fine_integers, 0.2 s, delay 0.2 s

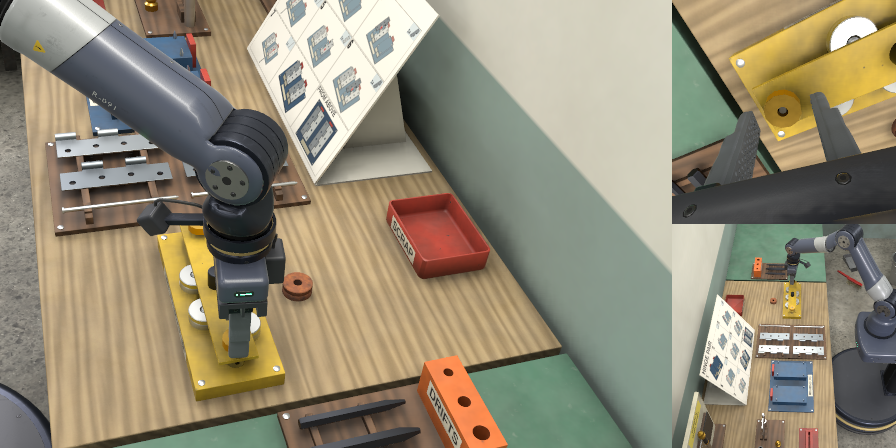R 513 -301 73, 0 0 -100, 14 99 0, 44. Base. Camera 367 -879 719, 30 71 -64, 95 -31 10
51260,-30074,7285,2202,31330,-54,4379,0,0,0

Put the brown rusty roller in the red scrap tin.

54064,-27135,9194,-10455,29615,-48,5675,3,-6,0
